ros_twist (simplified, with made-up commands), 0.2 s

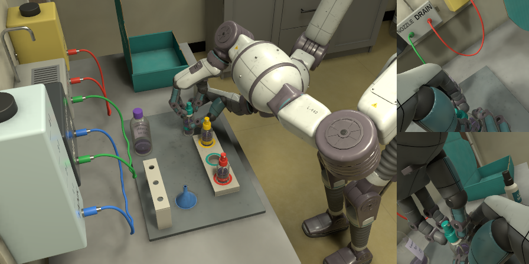R 647 -90 63, 86 11 -50, 12 -99 0, 25, tips 22 35 153, 30 80 154, 6 80 155. L 648 -95 111, 5 2 -100, -100 3 -5, 13, tips 21 -42 153, 30 -75 154, 5 -78 154. Base. Camera 890 853 901, -20 -71 -67, -96 29 -2

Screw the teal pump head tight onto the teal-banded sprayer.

right_twist: {linear: {x: 0.002, y: -0.006, z: 0.001}, angular: {x: 0.00, y: 0.00, z: 0.50}}
right_gripper: {position: 0.011}
right_thumb: {thumb_x: 0.000, thumb_y: 0.000, thumb_z: 0.000}
right_index: {index_x: 0.000, index_y: 0.000, index_z: 0.000}
right_middle: {middle_x: 0.000, middle_y: 0.000, middle_z: 0.000}
left_twist: {linear: {x: 0.007, y: 0.007, z: 0.001}, angular: {x: -0.01, y: 0.18, z: -1.72}}
left_gripper: {position: 0.000}
left_thumb: {thumb_x: 0.000, thumb_y: 0.000, thumb_z: 0.000}
left_index: {index_x: 0.000, index_y: 0.000, index_z: 0.000}
left_middle: {middle_x: 0.000, middle_y: 0.000, middle_z: 0.000}
cmd_vel: {linear: {x: 0.000, y: 0.000}, angular: {z: 0.00}}
